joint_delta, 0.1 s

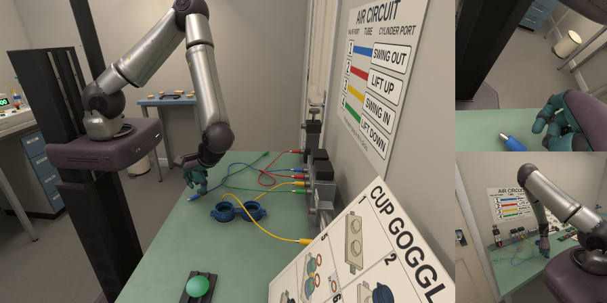R joints -21 54 -38 115 45 70 167, 320 -22 24, -2 -2 -100, -81 59 0, 14, tips 17 26 107, 17 68 108, 6 43 74, -10 40 66, -22 39 59. Torso joints 757. Base. Camera 585 -603 454, -23 87 -43, 97 22 -7

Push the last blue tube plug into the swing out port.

R505503501504511495502500t500499500i500501500m500500500r500500500l500500500 B500500500
